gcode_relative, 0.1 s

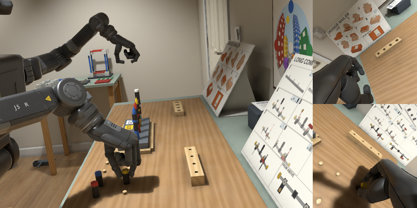R 478 -306 43, 0 0 -100, 100 0 0, 5, tips 15 32 125, 16 60 127, 6 44 74, -10 40 66, -21 39 59. L 443 417 215, 0 0 -100, -100 0 0, 15, tips 17 -26 107, 17 -68 108, 6 -43 74, -9 -40 66, -21 -39 59. Base. Camera 581 -996 371, -2 97 -24, 100 0 -10

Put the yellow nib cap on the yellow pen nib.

T1 G91 G1 X-0.1 Y0.5 Z8.2 A0.0 B0.0 C0.0 S0.0
T1 M100 (thumb) 0.4 1.6 -0.4
T1 M100 (index) 0.5 -1.3 -0.8
T1 M100 (middle) 0.0 0.0 -1.0
T1 M100 (ring) 0.1 -0.7 -2.2
T1 M100 (little) -0.2 0.0 -1.5
T2 G91 G1 X0.0 Y0.0 Z0.0 A0.0 B0.0 C0.0 S14.6
